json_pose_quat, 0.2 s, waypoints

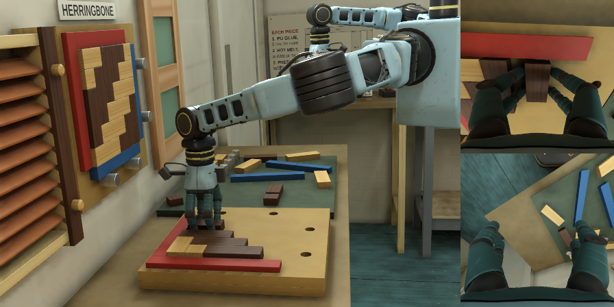R 493 -195 248, 0 0 -100, 0 100 0, 112, tips 19 -66 131, 19 66 131, -19 66 131, -19 -66 131. L 361 511 55, -1 1 -100, 49 -87 -1, 37, tips 18 27 131, 19 -26 131, -19 -27 131, -19 26 131. Base. Camera -368 1252 462, 64 -73 -24, -76 -64 -7
{"right": {"position": [0.493, -0.195, 0.248], "rotation": [0.001, 0.000, -1.000, 0.000], "gripper": 0.112, "thumb": [0.019, -0.066, 0.131], "index": [0.019, 0.066, 0.131], "middle": [-0.019, 0.066, 0.131], "ring": [-0.019, -0.066, 0.131]}, "left": {"position": [0.361, 0.511, 0.055], "rotation": [0.004, -0.967, -0.255, 0.003], "gripper": 0.037, "thumb": [0.018, 0.027, 0.131], "index": [0.019, -0.026, 0.131], "middle": [-0.019, -0.027, 0.131], "ring": [-0.019, 0.026, 0.131]}, "base": [0.000, 0.000, 0.000]}

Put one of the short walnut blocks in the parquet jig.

{"right": {"position": [0.493, -0.195, 0.249], "rotation": [0.000, 0.000, -1.000, 0.000]}, "left": {"position": [0.361, 0.512, 0.061], "rotation": [0.086, -0.963, -0.254, 0.018], "gripper": 0.040, "thumb": [0.018, 0.028, 0.131], "index": [0.019, -0.028, 0.131], "middle": [-0.019, -0.029, 0.131], "ring": [-0.019, 0.028, 0.131]}}
